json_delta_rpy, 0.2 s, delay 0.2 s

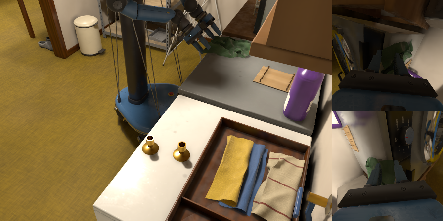R 395 -96 864, 76 0 -65, -65 0 -76, 36. L 397 81 864, 77 -1 -64, 64 0 77, 36. Base. Camera 805 -1367 1610, -34 66 -67, 89 45 0

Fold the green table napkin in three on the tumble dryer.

{"right": {"grip": 0.23}, "left": {"position": {"x": -0.5, "y": -0.3, "z": -0.2}, "grip": 0.23}}
